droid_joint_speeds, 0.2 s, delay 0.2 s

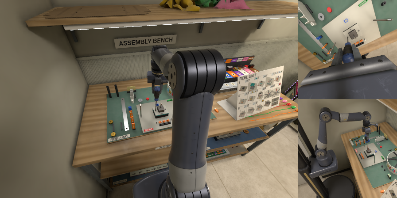R joints 6 30 72 0 79 8, 533 -45 228, -1 1 -100, -24 -97 -1, 31. Torso joints 519. Base. Camera 20 133 688, 70 -18 -70, -25 -97 0

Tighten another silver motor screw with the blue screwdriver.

[0.03, -0.06, 0.08, 0.01, -0.05, 2.10, 0.80, 0.000, 0.000, 0.000, 0.00]
